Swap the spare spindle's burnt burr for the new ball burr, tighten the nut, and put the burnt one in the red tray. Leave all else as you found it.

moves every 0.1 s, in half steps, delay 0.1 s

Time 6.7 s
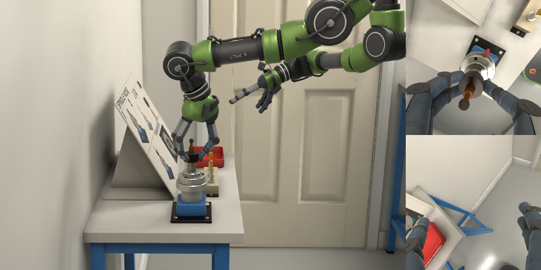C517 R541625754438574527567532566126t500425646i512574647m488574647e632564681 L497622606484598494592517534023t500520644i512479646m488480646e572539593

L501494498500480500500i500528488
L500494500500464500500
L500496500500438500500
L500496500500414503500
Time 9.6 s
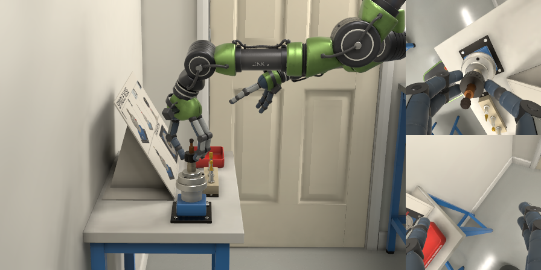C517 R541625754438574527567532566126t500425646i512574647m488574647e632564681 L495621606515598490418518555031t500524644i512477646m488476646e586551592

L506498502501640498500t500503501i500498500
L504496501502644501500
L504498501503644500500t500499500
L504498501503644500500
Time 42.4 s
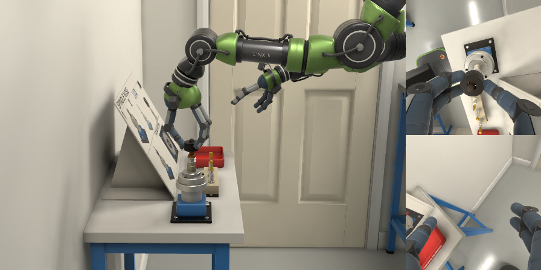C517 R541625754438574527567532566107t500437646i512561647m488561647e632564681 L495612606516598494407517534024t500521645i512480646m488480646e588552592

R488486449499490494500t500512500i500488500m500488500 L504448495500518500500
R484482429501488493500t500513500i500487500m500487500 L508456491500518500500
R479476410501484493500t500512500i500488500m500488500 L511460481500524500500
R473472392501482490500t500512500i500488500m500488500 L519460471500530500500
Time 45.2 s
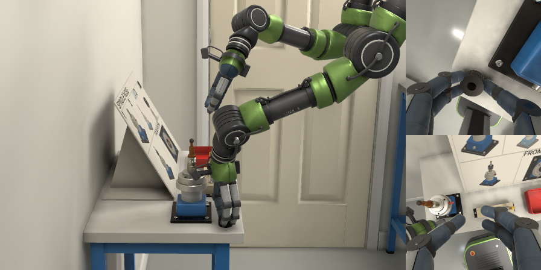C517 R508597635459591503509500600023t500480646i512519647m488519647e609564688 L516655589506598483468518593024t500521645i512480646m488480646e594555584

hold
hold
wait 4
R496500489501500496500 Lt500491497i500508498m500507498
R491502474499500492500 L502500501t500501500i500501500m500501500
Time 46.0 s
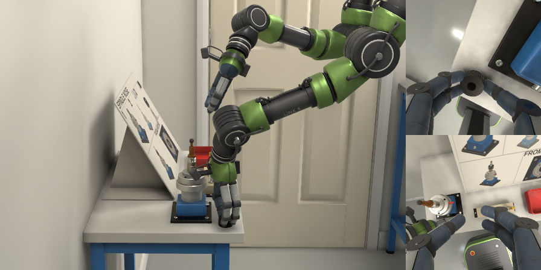C517 R509597635459591503508500600023t500480646i512519647m488519647e609564688 L516655589506598483468518593024t500521645i512480646m488480646e594555584

R480504452500500484500 Lt500502500i500499500m500499500
R473508433498500477500 L502498501t500503500i500498500m500498500
R461512413497500472500 L502486501t500504500i500497499m500497499
R456514400497500466500 L502474501t500507501i500494500m500494500
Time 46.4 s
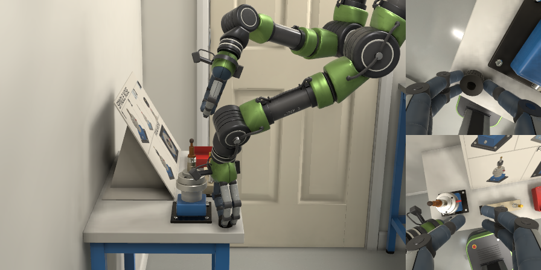C517 R506598628467594503508500600023t500480646i512519647m488519647e601562683 L516655589506598483468518593028t500523645i512477647m488477647e594555584

R459512403496500468500 L501458498t500506500i500494500m500494500
R466510416497500472500 L504452495500500503500t500504500
R475514437497500479500 L511452491499500507500t500502500i500498500
R483520452497500485500 L517456483498500512500
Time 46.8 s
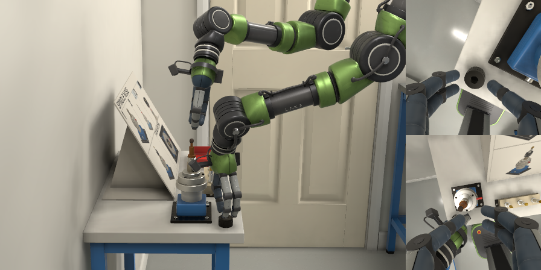C517 R498601612485599502508500600023t500480646i512519647m488519647e583554672 L516650589506598484468517593040t500529645i512472646m488472646e598557585

R489532470498500490500 L526464475497500519500
R496542483499500494500 L532470464496500523500
R499554494 L540472452496502530500
R501558498 L545470443495502537500
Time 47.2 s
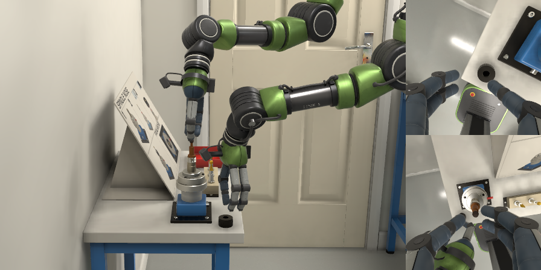C517 R496608605493600501508500600023t500480646i512519647m488519647e576548667 L520643584495598482466515593042t500530645i512471646m488471646e610562584

R502552501 L547470443495502537500
R503540503 L544472448495502535500
R502524504 L533478460495502527500
L523484472496502520500
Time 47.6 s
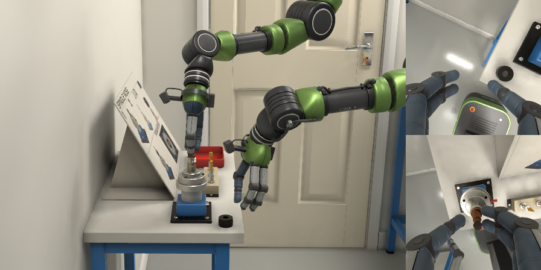C517 R496616605493600501508500600023t500480646i512519647m488519647e574547666 L526639576476595481465510593042t500530645i512471646m488471646e629565584

R500502503 L513490485
L508496494
hold
hold
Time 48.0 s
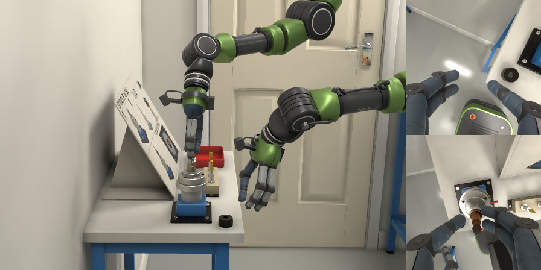C517 R496617605493600501508500600023t500480646i512519647m488519647e574547666 L528637572468592480465508593042t500530645i512471646m488471646e635566585

hold
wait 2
R502498501 L502500504
hold
hold
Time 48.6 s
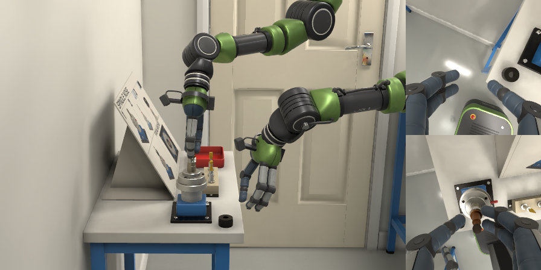C517 R496617605493600501508500600023t500480646i512519647m488519647e574547666 L529637572468592480465508593042t500530645i512471646m488471646e635566585

hold
Rt500505500i500495500m500495500
R502498504
Rt500506500i500495500m500495500
Rt500506500i500495500m500495500
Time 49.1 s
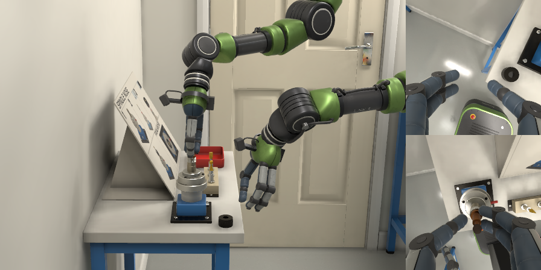C517 R495617605493600501508500600015t500484646i512516647m488516647e574547666 L529637572468592480465508593042t500530645i512471646m488471646e635566585

Rt500506500i500495500m500495500
Rt500506500i500495500m500495500
Rt500506500i500494500m500494500
Rt500501500i500494500m500499500
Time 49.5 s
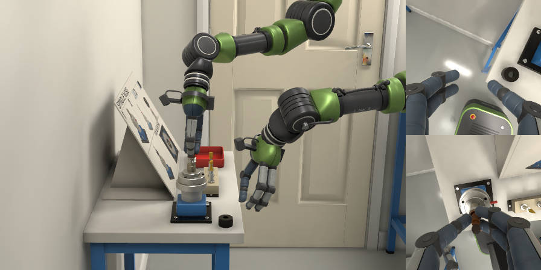C517 R495617605493600501508500600005t500490646i512510647m488512647e574547666 L529637572468592480465508593042t500530645i512471646m488471646e635566585

Ri500494500
R503498503t500505498i500498499m500495498
R503490503i500500499
R503480503t500507498i500500499m500494498
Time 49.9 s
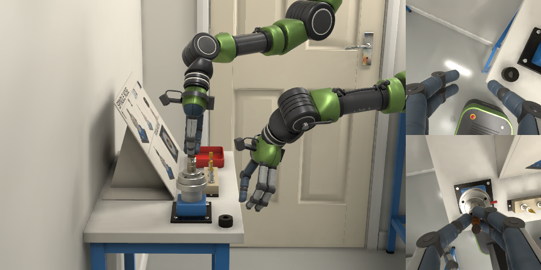C517 R496617605493600501509500600002t500490646i512507647m488512648e574547666 L529637572468592480465508593042t500530645i512471646m488471646e635566585

R502464501t500505498i500499499
R502454501
R502450507
R504456514 L502496501
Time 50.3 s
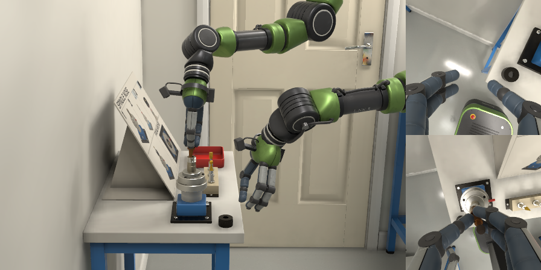C517 R496611605493600501509500600000t500493645i512508647m488510647e575547667 L529637572468592480465508593042t500530645i512471646m488471646e635566585

R507472526502500504500 L502484501
R506490539503500505500 L500470503
R509508557505500509500 L501458508500498500500
R512518573505502512500 L498456514
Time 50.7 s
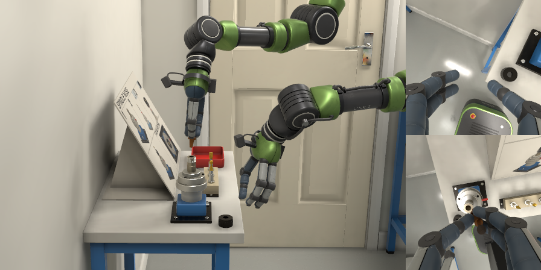C517 R496608610491600502509499600000t500493645i512508647m488510647e578550669 L528634572468592480465508593042t500530645i512471646m488471646e636566585

R515528594508502515500 L495464527503496497500
R517534611509502518500 L492476540504494495500
R519538623510502519500 L485488558504490493500
R519540630510502522500 L482496574505486491500
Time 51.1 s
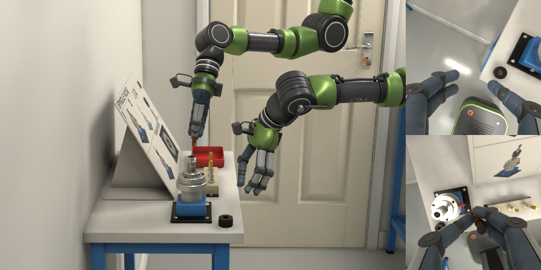C517 R498612626482598506510495599000t500493645i512508647m488510647e586556677 L527629577470593480462508592042t500530645i512471646m488471646e636566586

R519540633510504522500 L474500596506484490500
R519542633510504522500 L471500616509480489500
R522542633512504520500 L466500631512478489500
R520542632513504522500 L465502638513476487500
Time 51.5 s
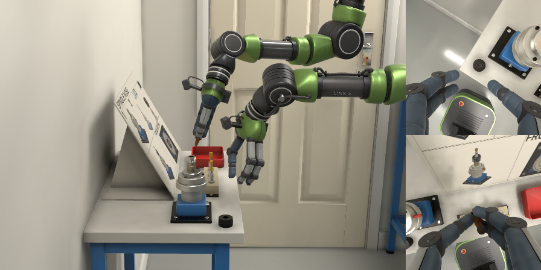C517 R501619648470595512512491599000t500493645i512508647m488510647e600562687 L523629593478596481453507588042t500530645i512471646m488471646e631565586

R520542632512504523500 L464502639514476486500
R520542632512504523500 L466502641516476487500
R522542633510506522500i500497499 L466502641516476487500
R520540632510506522500 L466502641516476490500
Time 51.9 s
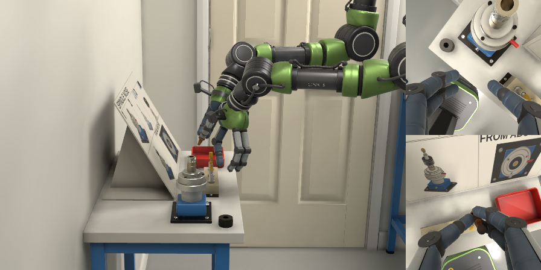C517 R504627671459589519516486598000t500493645i512508647m488510647e613565693 L517630617488598486442505581042t500530645i512471646m488471646e619564590

R520540629510506522500t500504498 L465502638516476490500
R520540626512506520500m500494498 L468502635516476490500
R519536615510506519500 L470500623515478492500
R517530598510506516500 L474500609514480493500
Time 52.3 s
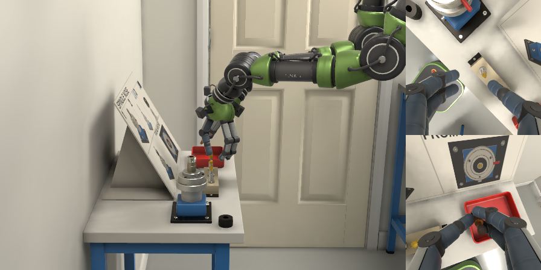C517 R507633690450583524520484597000t500493645i512507646m488510647e623566695 L512630638496600492432503573042t500530645i512471646m488471646e606559598

R512524576507504514500 L480500583512484495500
R512516554505504509500 L487500559510490498500
R508510530503502505500 L494498532507494498500
hold
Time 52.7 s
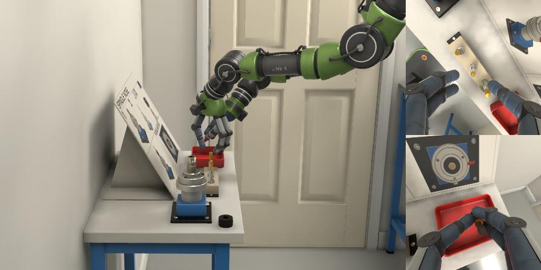C517 R509638706444577529525482595000t500493645i512507646m488510647e626565695 L508631655500600499425501566042t500530645i512471646m488471646e597554606

hold
hold
hold
hold
hold
